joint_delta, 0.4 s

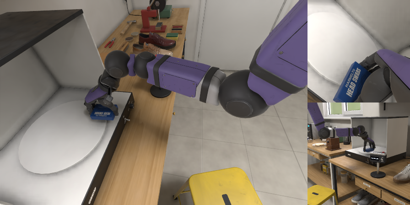R joints 21 10 87 -31 -60 7, 521 -91 129, 0 0 -100, 100 8 0, 88, tips 14 -5 123, 21 98 121, 4 98 123, -12 97 120, -28 95 102. Torso joints 504. Base. Camera 211 219 560, 21 -65 -73, -97 -22 -9

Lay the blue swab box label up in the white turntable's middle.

R382618325676552438485t500512501i500493502r500499500 B500500500
